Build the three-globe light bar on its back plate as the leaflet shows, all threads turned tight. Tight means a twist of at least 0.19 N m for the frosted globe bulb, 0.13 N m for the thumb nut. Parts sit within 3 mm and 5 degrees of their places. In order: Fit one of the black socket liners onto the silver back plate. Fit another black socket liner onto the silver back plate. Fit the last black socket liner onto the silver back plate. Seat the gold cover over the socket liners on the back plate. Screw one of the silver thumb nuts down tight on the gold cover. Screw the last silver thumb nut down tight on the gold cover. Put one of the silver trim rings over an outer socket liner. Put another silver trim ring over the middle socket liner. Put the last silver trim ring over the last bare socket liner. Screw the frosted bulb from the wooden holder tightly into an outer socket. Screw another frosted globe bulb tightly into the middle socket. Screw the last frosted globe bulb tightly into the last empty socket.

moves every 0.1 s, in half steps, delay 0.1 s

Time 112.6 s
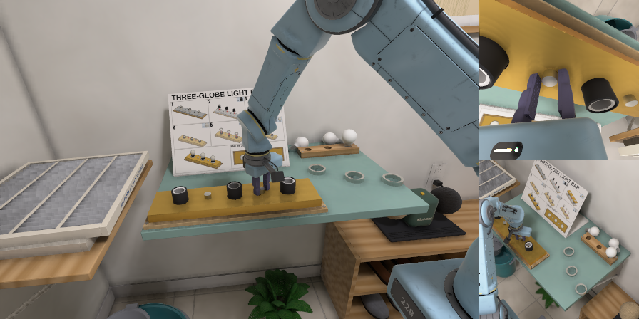C526 R507594396500600500431500428026e537483349

R514500495501384502500
R513500498501384502500
R513500500500384500500
R512500503500382500500
R512500506500382500500
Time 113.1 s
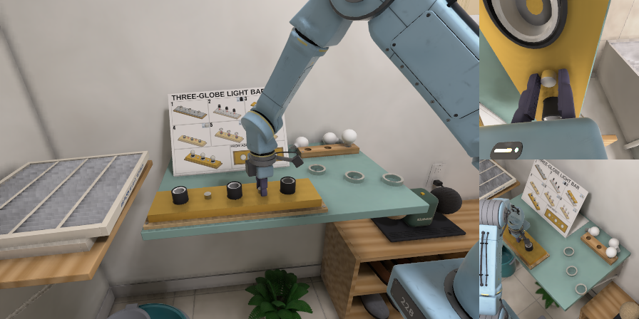C526 R510594395500600500534500406026e547480358

R510500510500382500500
R508500511498382501500
R507500512498384501500e530506533
R502500513500384500500
R497500510500406500500
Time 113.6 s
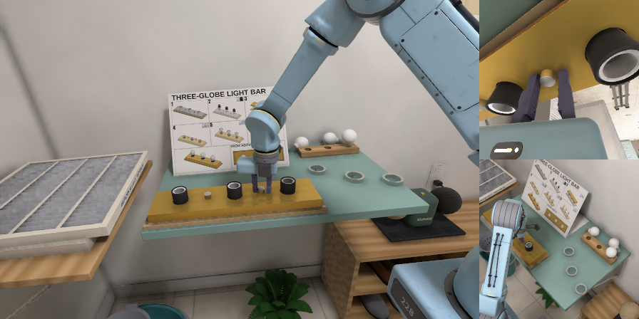C526 R513593398500600500599500490026e557481368

R496500505500452500500
R494500499500486500474
hold
hold
hold
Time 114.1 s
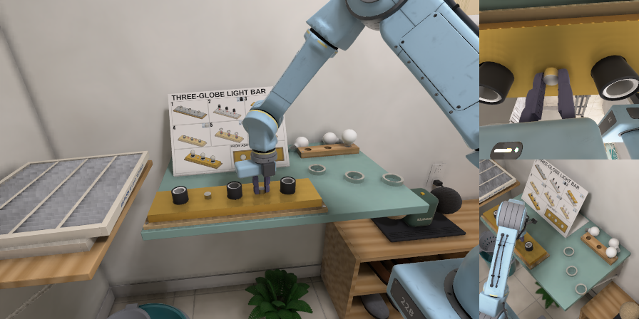C526 R511594399500600500597500523019e559482371

hold
hold
R504500499500524500500
R504500495500572500500
R502500493500608500500
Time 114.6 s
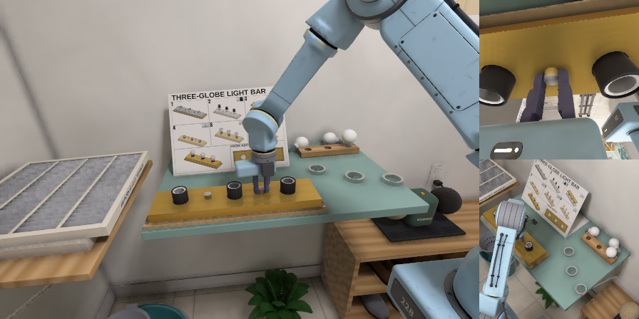C526 R511594399500600500600500510018e559482371

R501500492500620500500
R500500493500620500500
R498500494499620498500
R498500494500622497500
R496500495500620497500
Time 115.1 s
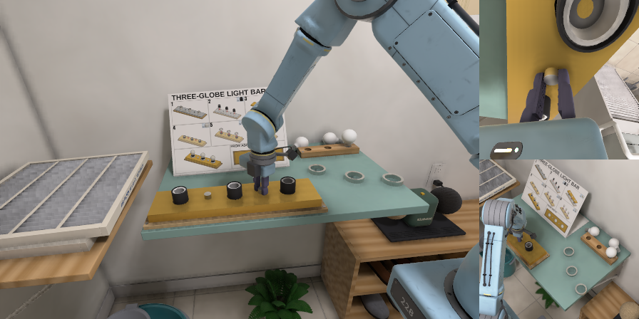C526 R510594396499600500544500410018e549480361

R495500496499622498500
R494500499499622498500
R496500501499620498500
R497500502499620498500
R497500502499620498500
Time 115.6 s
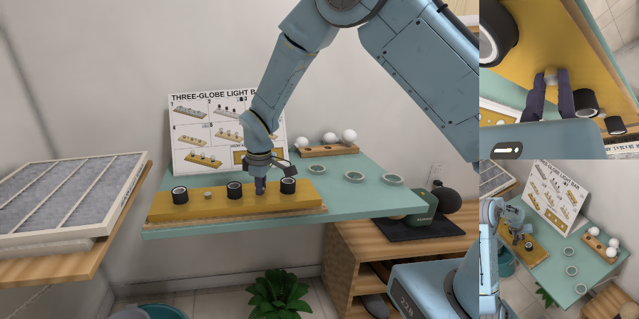C526 R507594397499600500438500422018e539482351

R498500504499620498500
R499500506499620498500
R499500506497622500500
R502500506497622500500e457526463
R502500506499622498500
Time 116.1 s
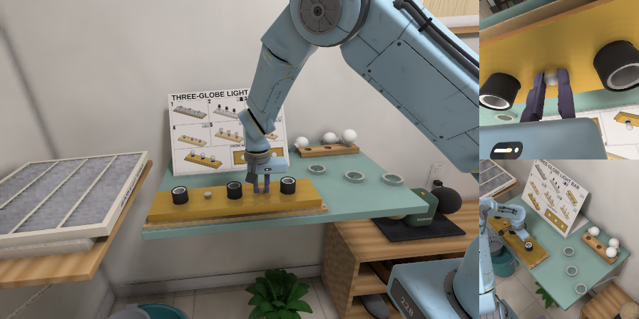C526 R507594399500600500401500512018e531486345

R504500505499620498500
R505500504500620500500
R505500504500620500500
R507500502500622500500
R507500500500622500500
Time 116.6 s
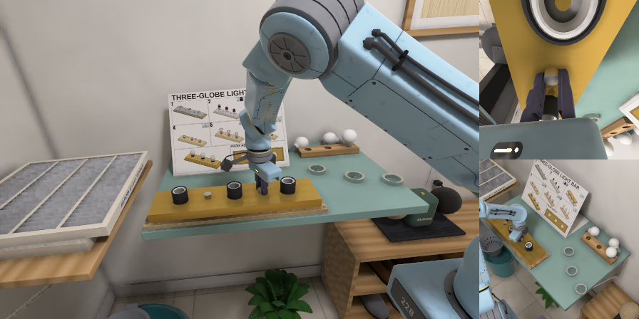C526 R509594401501600500478500598018e518496334

R507500500498620501500
R506500498500618500500
R505500496500620500500
R506500495501618502500
R504500495501618502500
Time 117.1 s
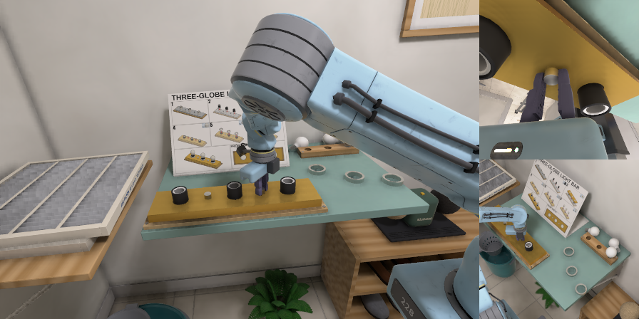C526 R511594400501600499572500570018e510506327

R502500496500596500500
R502500499500550500500
hold
R500500503
hold
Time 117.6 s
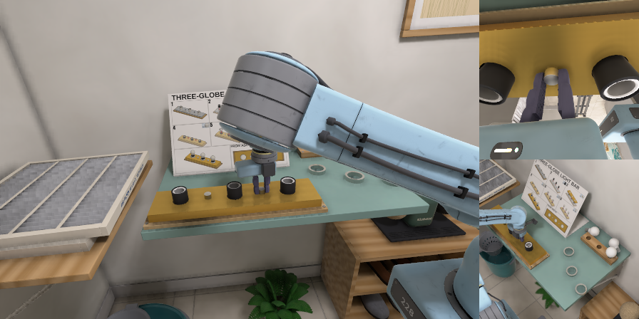C526 R512594399500600499598500521018e506514322

R500500503503500500510
R500500503503500500508
hold
hold
R500498503500476500500
R500500507500430500500
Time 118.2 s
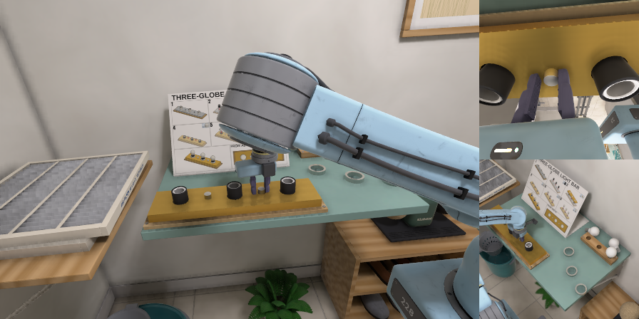C526 R512594399500600500598500521026e506514322

R498500511500396500500
R494500509500384500500
R490498507500382500500
R489498506500382500500
R487500502500384500500
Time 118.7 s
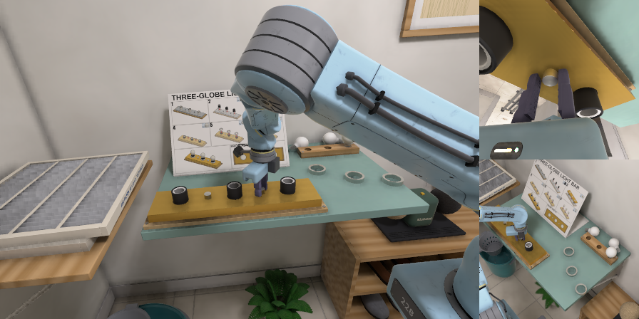C526 R511594401500600500543500591026e513502330

R487500500501384502500
R489500496501384502500
R490498493500384500500
R490500490502384499500
R493500490500382500500
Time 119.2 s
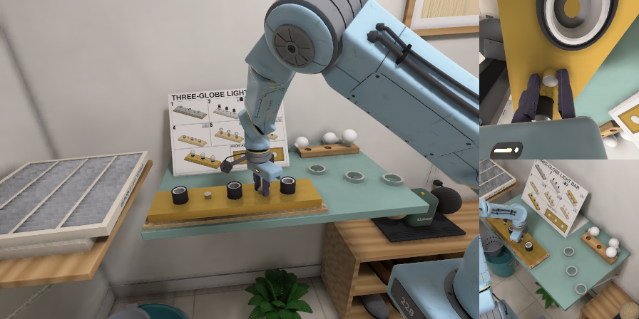C526 R507594401500600500437500578026e523492338

R496500488500384500500
R499500488500384500500
R502500486500384500500
R505500486500384500500
R506500488500384500500
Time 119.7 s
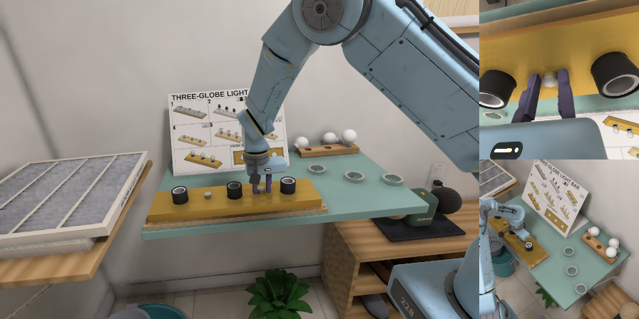C526 R506594397500600500406500467026e535484348

R508498491500382500500
R512500493500382500500e533486527
R514500495501382502500e533490527
R512500496501384502500
R513500500500384500500
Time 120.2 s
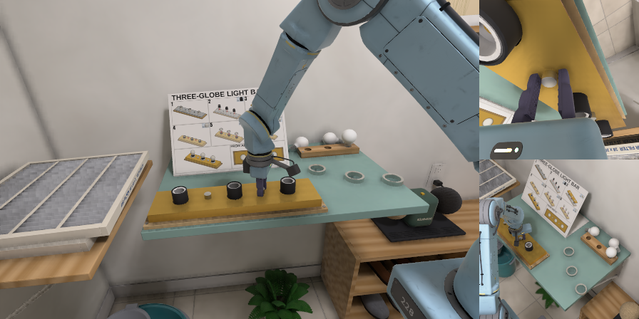C526 R509594395500600500479500402026e543481354

R512500503500384500500
R510500507500384500500
R510500510500382500500
R508500511498384501500
R507500512498384501500
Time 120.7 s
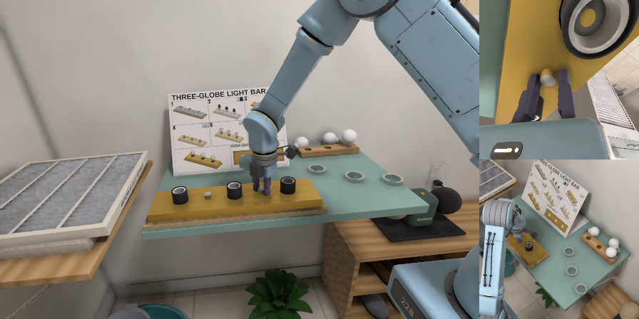C526 R512594397500600500585500448026e555480366

R502500513500384500500
R497500510500406500500
R495500504500452500500
R496500501500486500474
hold
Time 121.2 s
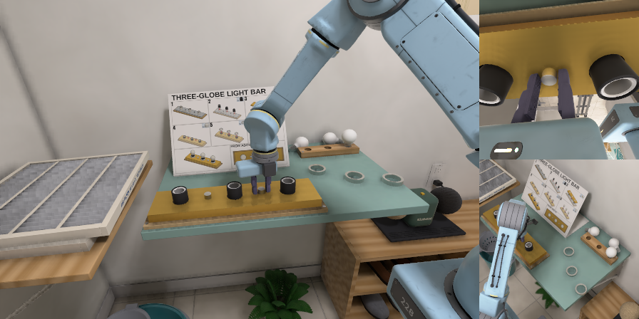C526 R512594399500600500598500521026e560482372

hold
hold
hold
hold
R503500498500524500500
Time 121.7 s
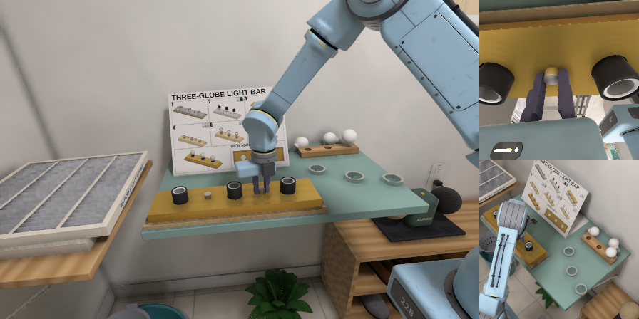C526 R511594399500600500597500522018e559483372

R504500495500570500500
R503500490500604500500
R501500492500614500500
R500500490500616500500
R498500491499618498500
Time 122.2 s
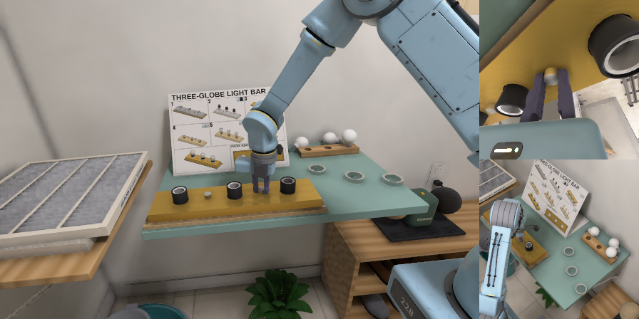C526 R511594397500600500591500458018e555481367

R497500492499618498500
R496500495499618498500
R496500495499616498500
R496500498499616498500e457506460
R494500499498618497500
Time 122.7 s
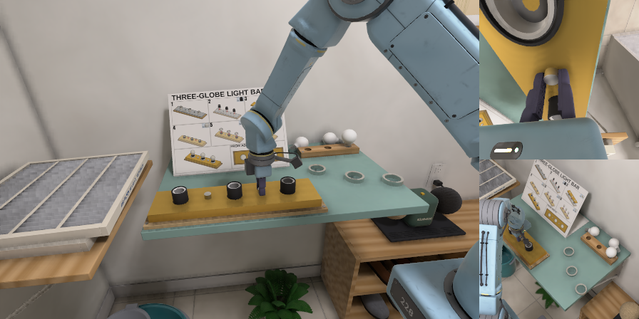C526 R509594396499600500494500400018e544481355

R496500501498618497500
R496500501499618498500
R497500502499618498500
R498500504499618498500
R498500504499616498500
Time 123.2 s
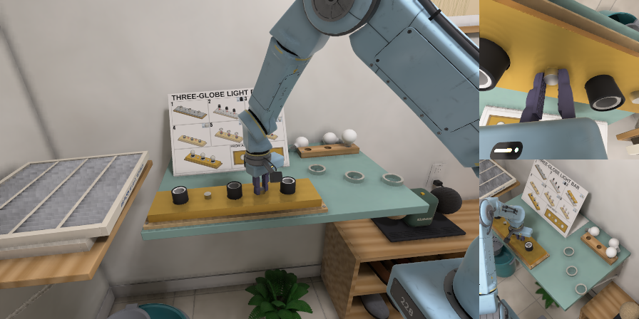C526 R507594398499600500408500460018e533484346

R501500504499618498500
R501500504500618500500
R504500505500618500500
R505500504498616501500
R505500504498616501500
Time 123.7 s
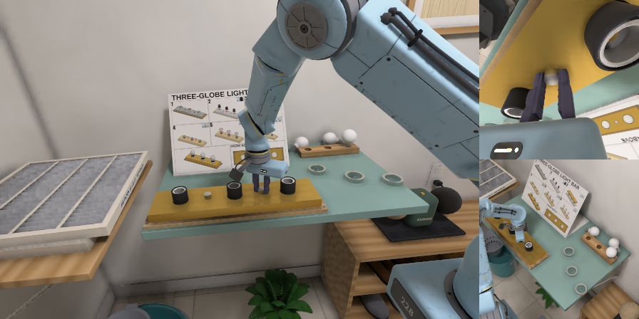C526 R507594400500600501416500554018e525489340

R507500502498616501500
R507500500500616500500
R506500498500616500500
R506500498498616501500
R506500495498614501500
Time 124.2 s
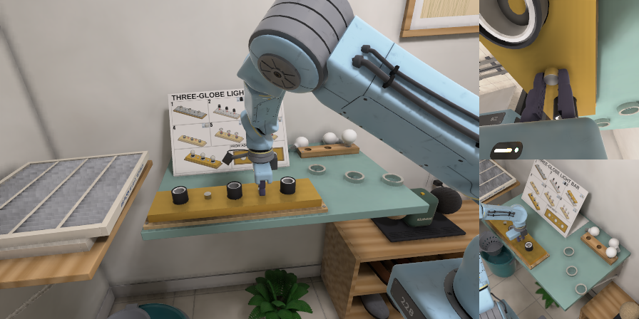C526 R510594401501600501510499599018e515499331

R506500495500614500500
R505500494500616500500e465556467
R502500493500602500500e470554470
R501500494500572500500
R500500497500552500500
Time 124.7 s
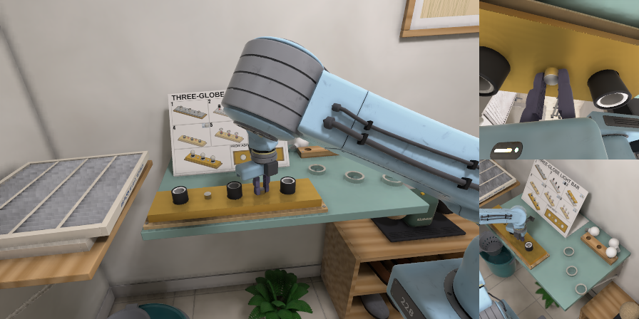C526 R512594399500600500592500540018e507512323

R500500497500548500500
R500500497500538500500
R500500500
R500500500500506500500
hold
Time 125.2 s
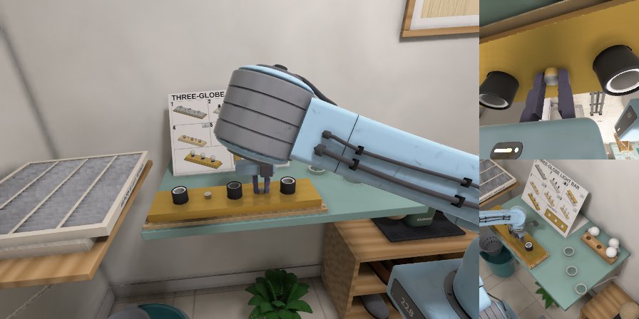C526 R512594398500600500600500504018e504517321

hold
R500500500500500500511
hold
hold
hold
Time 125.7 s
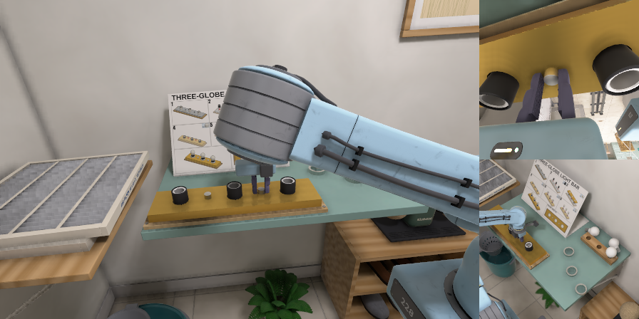C526 R512594398500600500600500504027e504517321

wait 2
R503500500
R507494502
R508468504500494500500
R508440511500484500540
R524432535500464500540
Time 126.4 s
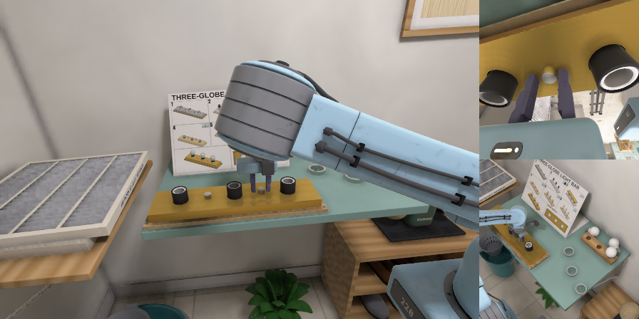C526 R513589399500600500600500507030e507511321

R542440561500448500540
R555456576500440500534
R559472578500440500500
R560486580500440500500
R562496578503440500500
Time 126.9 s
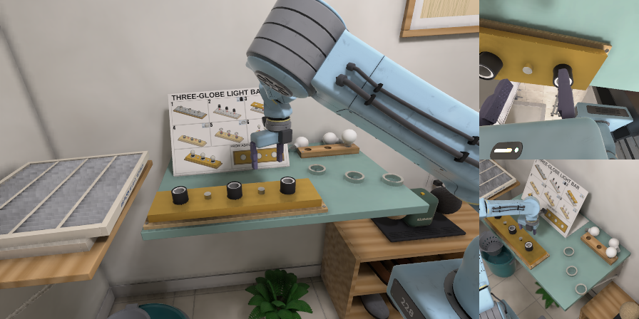C526 R524577415500600499586500550072e517499337

R561508574503440500500
R559516571500440500500
R558524569500440500500
R557532565500440500500
R555540559500438500500
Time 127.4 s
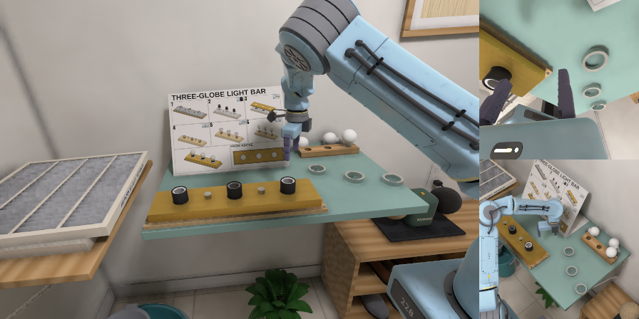C526 R541580435500600500545500589072e531496360

R552544556502440499500
R545540546502448499500
R535534536500460500500
R519518518501478502500
hold
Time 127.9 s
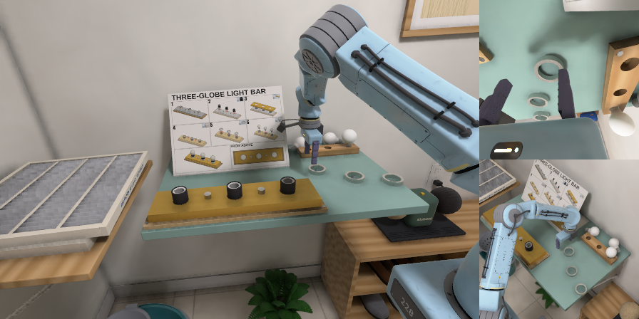C526 R555591449500600500493500600072e543501378

R499498498500500500500
hold
hold
R516514501
R528530501
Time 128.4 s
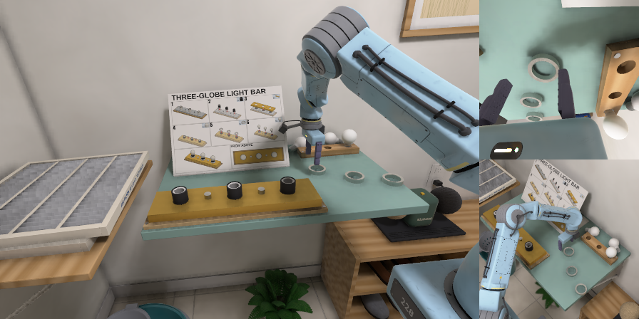C526 R555591449500600500492500600072e543501378

R528542501
R516546501
R508540501
R503526500500500500491
R499512496
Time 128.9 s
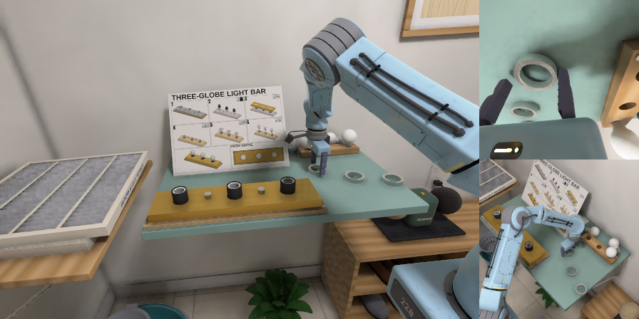C526 R561601449500600500492500600072e544506382

R501504494
hold
R499498498
R499500498500500500460
R500500500500500500460
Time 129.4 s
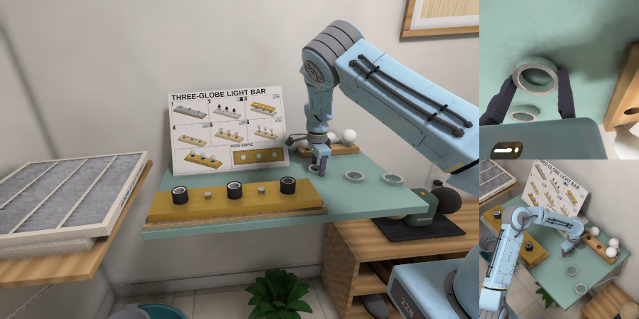C526 R561603449500600500492500600063e544506382

R500500500500500500460
R500500500500500500490
R500500500500500500490
R500500500500500500490
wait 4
R494476499500494500500
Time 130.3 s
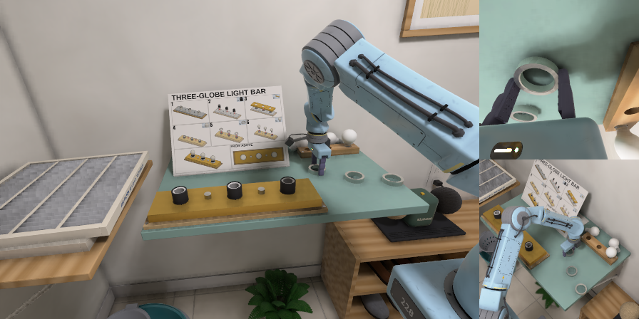C526 R561603448500600500492500600057e544506382

R486450495500488500500
R460440483500476500500
R430446470499464498500
R411456462499456498500
R406468459500456500500
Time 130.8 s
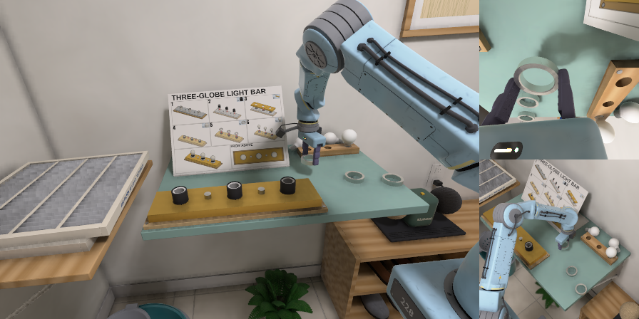C526 R549590444500600500470500596057e543498375

R402474457500456500500
R401478455500456500500
R403482455500456500500
R403482455500456500500
R403484451498458501500
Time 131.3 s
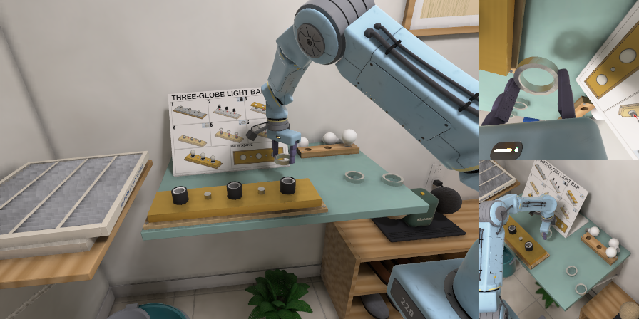C526 R522584432500600500433500575057e536493363

R403486451498458501500
R404488453500456500500
R404490450500456500500
R405492451501456502500
R407494450501456502500
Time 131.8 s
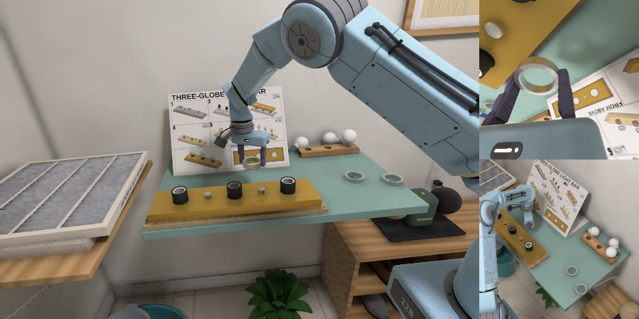C526 R493580418500600500407500537057e528494353

R407496450500458500500
R406498449500458500500
R409502449500456500500
R413502451500456500500
R426502458498464501500
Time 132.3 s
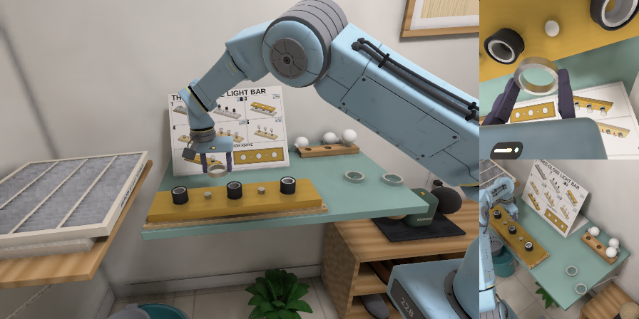C526 R470580405500600500400500500057e522499349

R442502466498472501500
R468500481501484502500
hold
hold
hold
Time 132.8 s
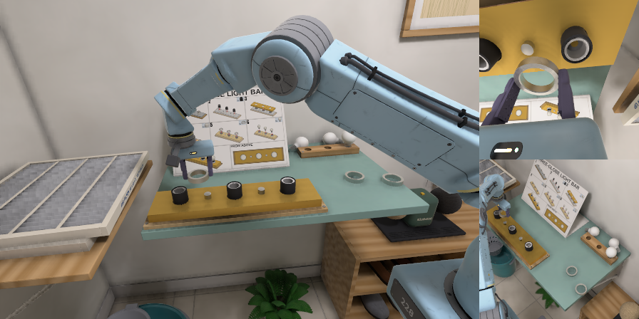C526 R459580400500600501401500483057e518504347

R482500493499500498500
R464500485
R449504476
R446506475
R458512481
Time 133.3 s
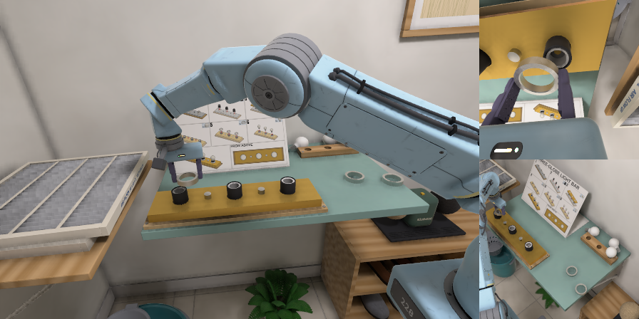C526 R451580396500600500401500483057e514510347

R474520489
R489518496
R496516498
R500514500
R500516500
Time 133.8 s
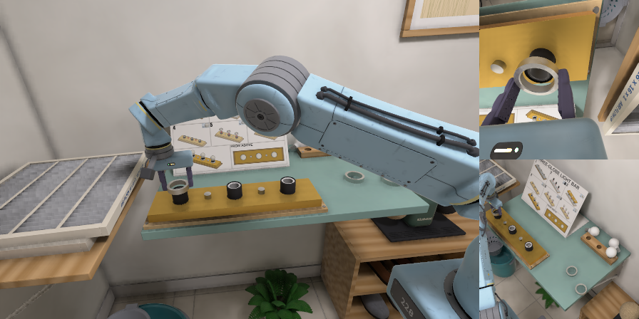C526 R446585394500600500401500483057e511517347

R500522500
R501526502
R501528502
R500528500
R500522500
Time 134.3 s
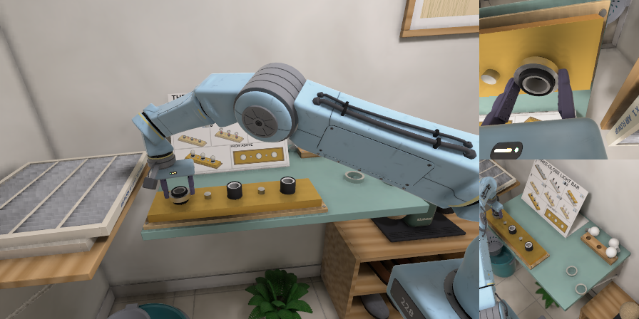C526 R446591394500600500401500483057e510520347

R500514500
hold
R500504500
hold
hold
R500500500
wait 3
R500500500500500500510
hold
